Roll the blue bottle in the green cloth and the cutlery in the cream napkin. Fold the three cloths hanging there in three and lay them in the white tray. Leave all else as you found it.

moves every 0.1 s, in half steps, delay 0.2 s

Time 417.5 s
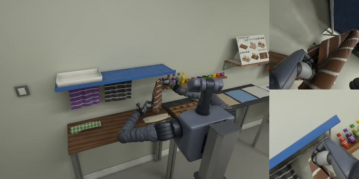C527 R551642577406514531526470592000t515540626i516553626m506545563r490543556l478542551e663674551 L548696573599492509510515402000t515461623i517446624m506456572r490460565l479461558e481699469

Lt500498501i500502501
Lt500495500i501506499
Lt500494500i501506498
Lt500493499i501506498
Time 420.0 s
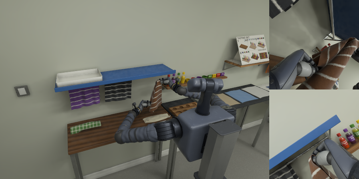C527 R551642577406514531526470592000t515540626i516553626m506545563r490543556l478542551e663674551 L536694572598494516517515403000t515460625i517449626m506455563r490458556l478458551e477696464

L460476491501480506500
L461476488501480506500
L463474487501480506500
L465472484500480504500
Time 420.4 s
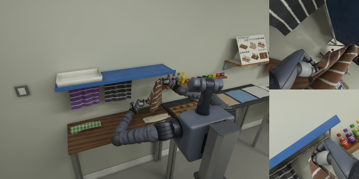C527 R551642577406514531526470592000t515540626i516553626m506545563r490543556l478542551e663674551 L527689571595498531530517406000t515460625i517449626m506455563r489457556l478458551e472693456

L467470483500480504500
L469468482501480506500
L471466483501482506500
L471464483500482504500
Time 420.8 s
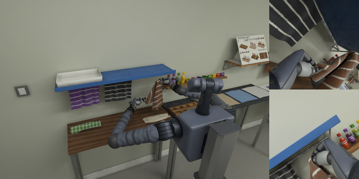C527 R551642577406514531526470592000t515540626i516553626m506545563r490543556l478542551e663674551 L518684568589502545544518412000t515460625i517449626m506455563r489457556l478458551e469690448

L472464485500482504500
L474464484501482506500
L477462485501482506500
L481460485500480504500
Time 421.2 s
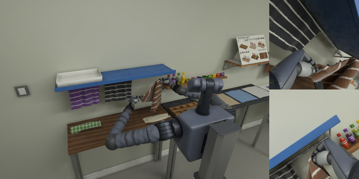C527 R551642577406514531526470592000t515540626i516553626m506545563r490543556l478542551e663674551 L512676565582506557555521419000t515460625i517449626m506455563r489457556l478458551e466686441

L484456486500480504500
L485458487499482507500
L487456487501482506500
L489454487500482504500
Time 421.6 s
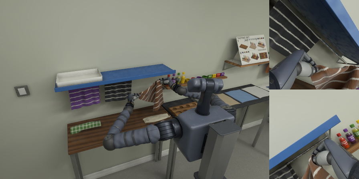C527 R551642577406514531526470592000t515540626i516553626m506545563r490543556l478542551e663674551 L507667562572509569565523428000t515460625i517449626m506455563r489457556l478458551e464681437

L490454489500484504500
L492454488501484506500
L495454489501482506500
L496452491500482504500
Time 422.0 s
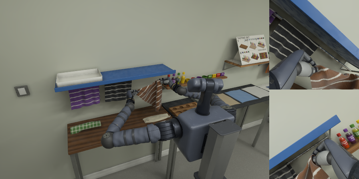C527 R551642577406514531526470592000t515540626i516553626m506545563r490543556l478542551e663674551 L503658560562512577573526437000t515460625i517449625m506455563r489457556l478458551e463675435

L497454490500484504500e495474509
L498462492500488504500e497480508
L500474496501492502500
L501488497500496500500
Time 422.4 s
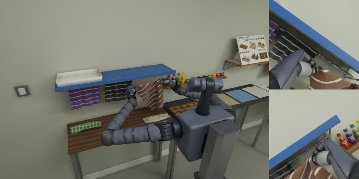C527 R551642577406514531526470592000t515540626i516553626m506545563r490543556l478542551e663674551 L502648558551514585580530447000t515460625i517449625m506455563r489457556l478458551e462671436

hold
L500498500
hold
hold
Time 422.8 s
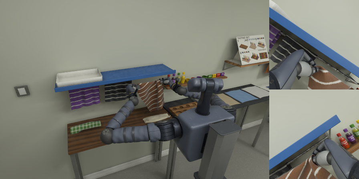C527 R551642577406514531526470592000t515540626i516553626m506545563r490543556l478542551e663673551 L502644557547515587581530450000t515460625i517449625m506455563r489457556l478458551e462670437

hold
hold
hold
hold
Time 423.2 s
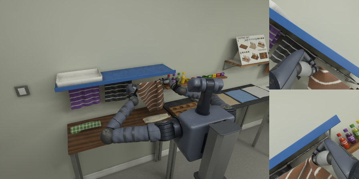C527 R551642577406514531526470592000t515540626i516553626m506545563r490543556l478542551e663673551 L502644557548515587581530450000t515460625i517449625m506455563r489457556l478458551e462670437

hold
L500500500
hold
hold
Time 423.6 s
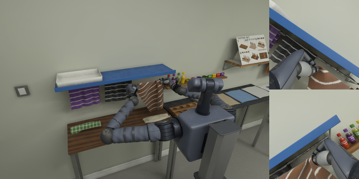C527 R551642577406514531526470592000t515540626i516553626m506545563r490543556l478542551e663673551 L502644557548515587581530450000t515460625i517449625m506455563r489457556l478458551e462670437

hold
hold
hold
hold
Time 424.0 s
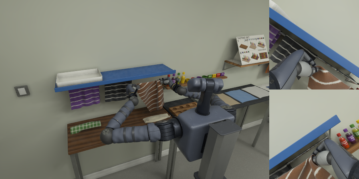C527 R551642577406514531526470592000t515540626i516553626m506545563r490543556l478542551e663673551 L502644557548515587581530450000t515460625i517449625m506455563r489457556l478458551e462670437

hold
hold
hold
hold
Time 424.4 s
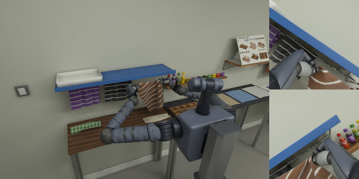C527 R551642577406514531526470592000t515540626i516553626m506545563r490543556l478542551e663673551 L502644557548515587581530450000t515460625i517449625m506455563r489457556l478458551e462670437

B500500502
B499500507
B498500514
B497500522
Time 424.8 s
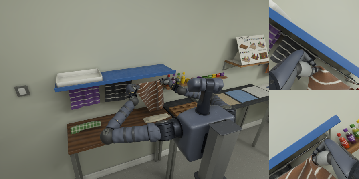C527 R551642577406514531525470592000t515540626i516553626m506545563r490543556l478542551e663673551 L501644557547515587581530451000t515460625i517449625m506455563r489457556l478458551e462670437

R498498496 L498500496 B496500529
B495500535
B495500541
R499500498 L499498498 B494500547
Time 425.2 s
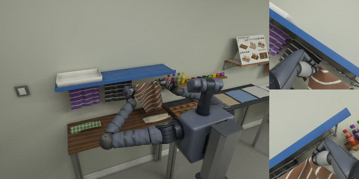C527 R543642572404514525520470593000t515540626i516553626m506545563r490543556l478542551e656673554 L495644550542515590584530455000t515460625i517449625m506455563r489457556l478458551e462670427

B493500553
R499500498 B492500558
L500500496 B492499563
B491499567
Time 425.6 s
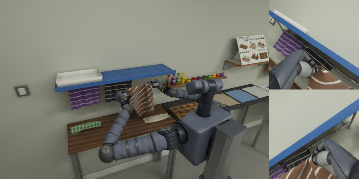C527 R523642558401514509505470595000t515540626i516553626m506545563r490543556l478542551e640674558 L479644528527515595590530470000t515460625i517449625m506455563r489457556l478458551e466670405

B490499571
B490499574
R501498497 B490499577
B489499580
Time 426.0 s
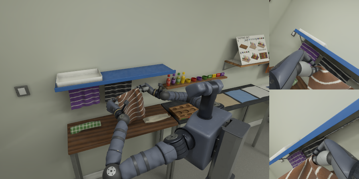C527 R501642535402514488485470594000t515541626i516554626m506545563r490543556l478542551e616674559 L464644496507515599595530489000t515460625i517449625m506455563r489457556l478458551e477670374

L499498498500498500500 B489499582
L501498497 B489499583
B489499583
B489499583
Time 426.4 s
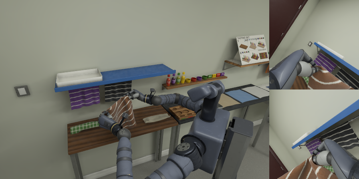C527 R482642503408514465462470587000t514541625i516554626m506545563r490543556l478542551e588674555 L456644456481515597594530513000t515460625i517449625m506455563r489457556l478458551e498670342

B489499583
B489499582
B489499580
B490499577
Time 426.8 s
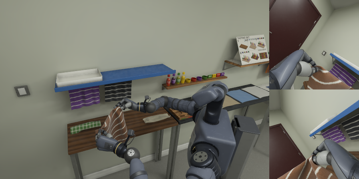C527 R471642466420514442441470575000t514541625i516554626m506545563r490543556l478542551e560673543 L458644414457515589588530537000t515460625i517449625m506455563r489457556l478458551e528670314

B490499574
B490499571
B491499567
L501498502 B492499563
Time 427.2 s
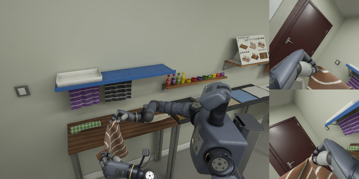C527 R470642434433514427427470561000t514541625i516554626m506545563r490543556l478542551e538673526 L467644381440515579578530554000t515460625i517449625m506455563r489457556l478458551e561670296

L499500503 B493499558
R499500503 B493499553
L499500503 B494499547
B494499541
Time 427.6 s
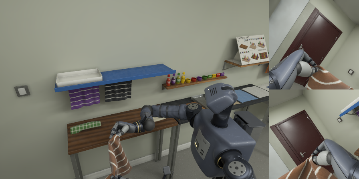C527 R475642402450514414415470544000t514541625i516554626m506545563r490543556l478542551e524674509 L484644350424515564565530570000t515460625i517449625m506455563r489457556l478458551e590670287

R499500503 B495499534
L499500503 B496500528
R499500503 B498500521
B499500515
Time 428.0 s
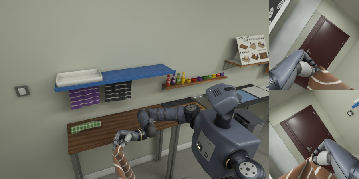C527 R481642386461514409411470534000t514542625i516554626m506545563r490543556l478542551e516674496 L497644334417515554556530577000t515460625i517449625m506455563r489457556l478458551e611670285

R499500503 L497500504500502500500 B499500509
R499500503 B501500503
B507500500
B514500500
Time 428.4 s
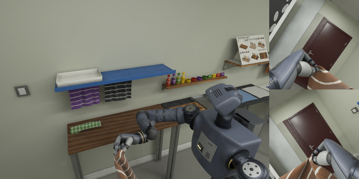C527 R483642380464514408410470530000t514542625i516554626m506545563r490543556l478542551e514674491 L500644330416515552554530579000t515460625i517449625m506455563r489457556l478458551e618670284

B522500501
B529500501
B536500501
B542500502
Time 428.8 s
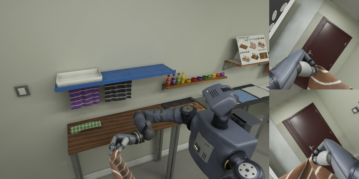C527 R476642380464514408410470531000t514542625i516554626m506545563r490543556l478542551e509674490 L493644329416515552554531578000t515460625i517449625m506455563r489457556l478458551e612670283

B547500501
B552500501
B558500500
B562500500
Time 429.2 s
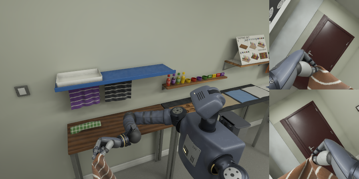C527 R461642375464514408410470531000t514542625i516554626m506545563r490543556l478542551e492674485 L478644324416515552554531578000t515460625i517449625m506455563r489457556l478458551e595670278

B565500499
B568500499
B570500498
B571500498
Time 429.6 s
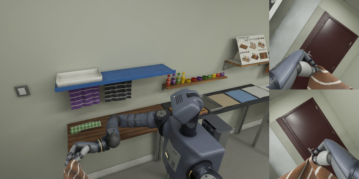C527 R431642366464514408410470531000t514542625i516554626m506545563r490543556l478542551e466674477 L448644316416515552554530578000t515460625i517449625m506455563r489457556l478458551e569670270

B571500499
B571500499
B570500499
B568500499
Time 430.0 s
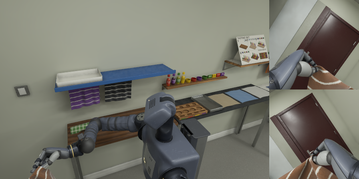C527 R401642358464514408410470531000t514542625i516554626m506545563r490543556l478542551e436674469 L418644307416515553554530578000t515460625i517449625m506455563r489457556l478458551e539670261

B565500499
B562500498
B557500498
B552500499
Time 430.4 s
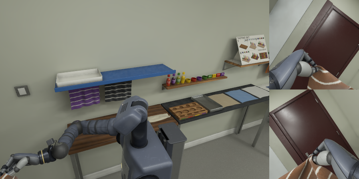C527 R372642350463514408410470531000t514542625i516554626m506545563r490543556l478542551e408674461 L389644299416515553555530578000t515460625i517449625m506455563r489457556l478458551e510670253

B547500499
B542500499
B536500499
B529500500
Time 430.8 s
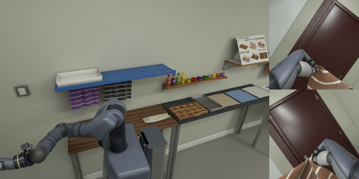C527 R353642345463514408410470532000t514542625i516554626m506545563r490543556l478542551e386674455 L369644294417515553555530578000t515460625i517449625m506455563r489457556l478458551e486670247

B521500500
B514500500
hold
B501500497
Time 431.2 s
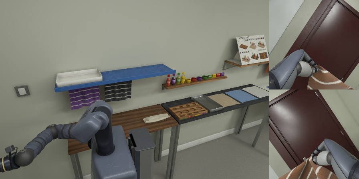C527 R339643341463514408410470532000t514542625i516554626m506545563r490543556l478542551e373674451 L355644290417515553555530578000t515460625i517449625m506455563r489457556l478458551e474670243

B499500491
B498500483
L498500501 B497500476
R497500504 L497500504 B497500469
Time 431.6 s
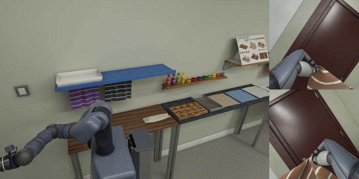C527 R339642343462514409411470533000t514542625i516554626m506545563r490543556l478542551e372674452 L354644292417515554556530577000t515460625i517449625m506455563r489457556l478458551e471670243

R500500504 B496500463
B495500457
B494500451
B494500445
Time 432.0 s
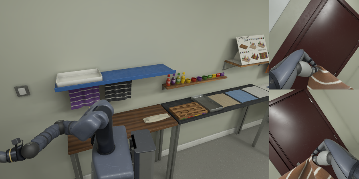C527 R336642358453514413414470542000t514541625i516554626m506545563r490543556l478542551e380674462 L347644306423515562563530571000t515460625i517449626m506455563r489457556l478458551e460670245

B493500440
L499500503 B493500435
R502498504 B492500430
B491500426
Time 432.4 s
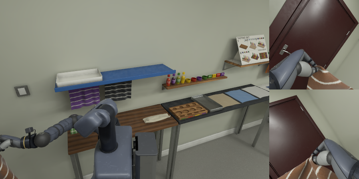C527 R337642384439514422423470556000t514541625i516554626m506545563r490543556l478542551e397674478 L339644330435515574575530559000t515460625i517449626m506455563r489457556l478458551e441670250

B491500423
L503498501t501489496 B491500420
R500500500500502500500 B491500418
B490501416
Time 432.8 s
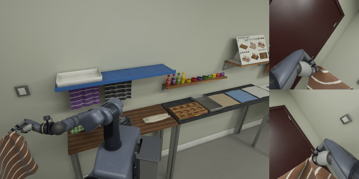C527 R345642417423514438437470571000t514541625i516554626m506545563r490543556l478542551e424674495 L334644365453515587586530541000t515460625i517449626m506455563r489457556l478458551e416670263

B490501415
B490501415
B491501416
L500500500 B491501417
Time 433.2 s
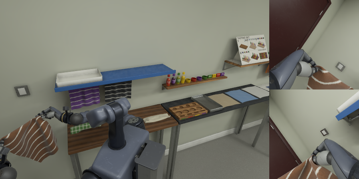C527 R362642451409514460458470585000t514541625i516554626m506545563r490543556l478542551e457674506 L339644403477515596594530518000t514460625i517449626m506455563r489457556l478458551e392670284

B490501419
B490500422
B491500425
B492500428
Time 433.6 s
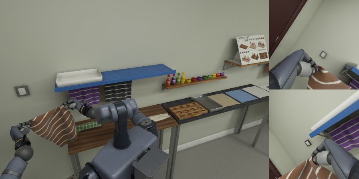C527 R387642479402514484480470593000t514541626i516553626m506545563r490543556l478542551e493674509 L352644439501515599595530494000t514460625i517449626m506455563r489457556l478458551e375670311

B492500431
B493500436
B493500441
B494500448
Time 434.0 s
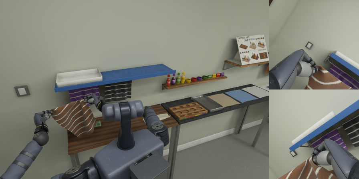C527 R413642498401514505500470595000t514541626i516553626m506545563r490543556l478542551e524674504 L371644465522515596592530474000t514460625i517449626m506455563r489457556l478458551e365670336

R498500496 L498498496 B495500454
B495500460
B496500467
L499500498 B497500473
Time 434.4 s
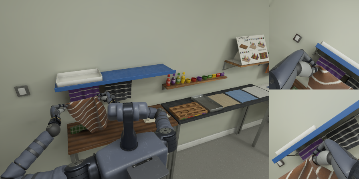C527 R434642507403514520515470594000t514541626i516553626m506545563r490543556l478542551e546674497 L387644482537515592587530461000t514459625i517449626m506455563r489457556l478458551e362670356

B498500481
R498500501 B498500488
R497500499 L496500497
hold
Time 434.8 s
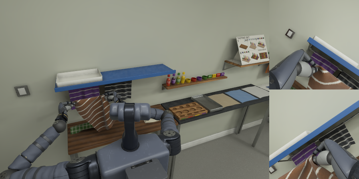C527 R445642511405514527522470593000t514541626i516553626m506545563r490543556l478542551e557674491 L396644489543515589584530454000t514459625i517449626m506455563r489457556l478458551e361670367

L499500498
R500500500500498500500
hold
hold
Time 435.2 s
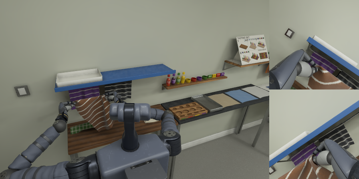C527 R445642511405514527522470593000t514541626i516553626m506545563r490543556l478542551e558674490 L396644489544515589583530454000t514459625i517449626m506455563r489457556l478458551e361670367

R500498500
hold
hold
hold
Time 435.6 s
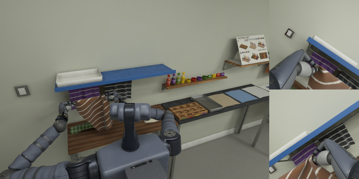C527 R445642511405514527521470593000t514541626i516553626m506545563r490543556l478542551e558674490 L396644489544515589583530454000t514459625i517449626m506455563r489457556l478458551e362670367

hold
hold
hold
hold
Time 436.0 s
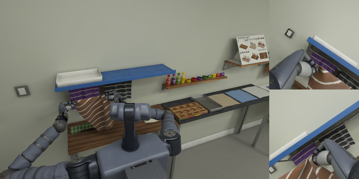C527 R445642511405514527521470593000t514541626i516553626m506545563r490543556l478542551e558674490 L396644489544515589583530454000t514459625i517449626m506455563r489457556l478458551e362670367

hold
hold
hold
hold
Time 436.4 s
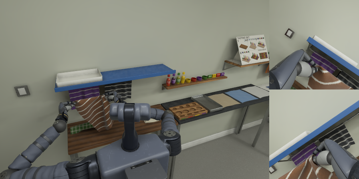C527 R445642511405514527521470593000t514541626i516553626m506545563r490543556l478542551e558674490 L396644489544515589583530454000t514459625i517449626m506455563r489457556l478458551e362670367

hold
hold
hold
hold
